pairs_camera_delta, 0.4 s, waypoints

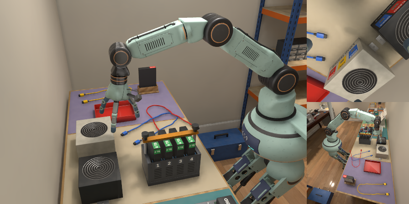R -137 61 1041, -9 89 45, -89 13 -43, 142, tips 0 -82 147, 71 41 147, -71 41 147. Base. Camera 757, -2 -87 -49

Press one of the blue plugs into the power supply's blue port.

position x=-5 y=+95 z=-56 rotation rx=-0.4 ry=+8.6 rz=+6.7 middle middle_x=+0 middle_y=+0 middle_z=+0 | base forward=+0 left=+0 turn_left=+0.0
